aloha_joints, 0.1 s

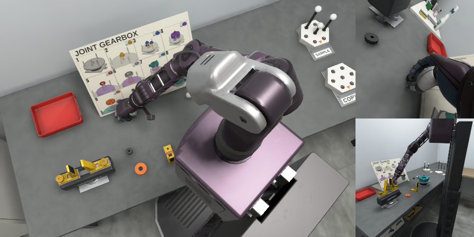R joints 49 12 -117 50 51 -2 22, 448 -2 17, 0 0 -100, 58 82 0, 22, tips 13 21 104, 20 56 105, 5 56 105, -8 34 56, -18 33 50. Torso joints 926. Base. Camera 25 157 1207, 22 -23 -95, -73 -69 0
[0.847, 0.217, -2.049, 0.868, 0.894, -0.039, 0.390, 0.28, 0.013, 0.021, 0.104, 0.020, 0.056, 0.105, 0.005, 0.056, 0.105, -0.008, 0.034, 0.056, -0.018, 0.033, 0.050, 0.926, 0.000, 0.000, 0.000]

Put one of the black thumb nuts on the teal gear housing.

[0.848, 0.214, -2.055, 0.863, 0.897, -0.035, 0.391, 0.08, 0.013, 0.025, 0.104, 0.020, 0.053, 0.105, 0.005, 0.054, 0.105, -0.008, 0.034, 0.056, -0.018, 0.033, 0.050, 0.926, 0.000, 0.000, 0.000]
